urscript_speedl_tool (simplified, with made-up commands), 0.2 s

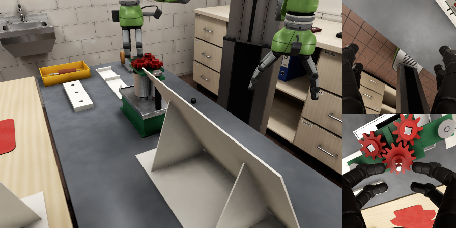R -116 262 782, 0 100 0, 12 0 -99, 37, tips 18 -27 131, 18 27 131, -18 27 131, -18 -27 131. L 285 286 597, 0 100 0, -93 0 37, 126, tips 18 74 147, 18 -74 147, -18 -74 147, -18 74 147. Base. Camera 1345, 0 52 85, 100 1 0

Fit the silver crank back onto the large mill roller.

right: speedl(in_tool([-0.004, -0.046, -0.068, -0.02, 0.01, 1.24]), a=5)
right: rq_move(179)
right: set_thumb([0.000, 0.000, 0.000])
right: set_index([0.000, 0.000, 0.000])
right: set_middle([0.000, 0.000, 0.000])
right: set_ring([0.000, 0.000, 0.000])
left: speedl(in_tool([0.000, 0.000, 0.000, 0.00, 0.00, 0.00]), a=5)
left: rq_move(0)
left: set_thumb([0.000, 0.000, 0.000])
left: set_index([0.000, 0.000, 0.000])
left: set_middle([0.000, 0.000, 0.000])
left: set_ring([0.000, 0.000, 0.000])
set_base([0.000, 0.000, 0.00])
